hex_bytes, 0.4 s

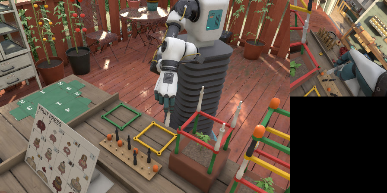R 93 514 626, 0 100 -2, -22 -2 -97, 5, tips 14 34 124, 24 55 126, 6 54 125, -10 42 57, -22 42 51. Base. Camera 869, 0 59 81, 100 0 0

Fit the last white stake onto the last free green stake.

9F381A77A7E67ED77AFFF800800800800800800800800800800800800800800800800800800
